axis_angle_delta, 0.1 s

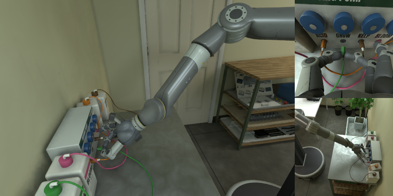R 877 -227 46, 81 -9 -57, -11 -99 0, 7, tips 0 -18 159, 30 95 176, 0 12 161, -30 96 175. Camera 769 263 509, -15 -87 -47, -98 21 -6

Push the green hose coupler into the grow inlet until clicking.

position: 1.1 0.1 0.0; rotation: 0.43 -0.37 0.82 0.3; gripper: 0.0; thumb: 0.0 1.0 -0.6; index: 0.0 -0.1 0.0; middle: 0.0 -1.5 -0.9; ring: 0.0 -0.3 0.2
